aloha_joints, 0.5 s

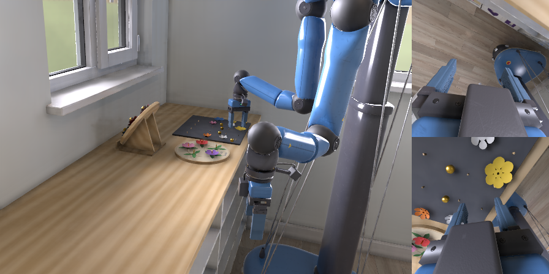R joints 40 -11 115 1 -105 30, 299 -398 54, 1 1 -100, -94 -34 -1, 57. L joints 47 3 107 0 -111 -47, 329 487 92, 0 0 -100, 0 -100 0, 94. Torso joints 713. Base. Camera 478 1282 603, -2 -94 -35, -100 0 6
[0.828, 0.061, 1.875, 0.001, -1.936, -0.827, 1.00, 0.707, -0.186, 2.011, 0.016, -1.829, 0.521, 0.60, 0.713, 0.000, 0.000, 0.000]

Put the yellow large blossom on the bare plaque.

[0.828, 0.061, 1.874, 0.000, -1.936, -0.827, 1.00, 0.895, -0.123, 1.927, 0.000, -1.799, 0.401, 0.60, 0.713, 0.000, 0.000, 0.000]
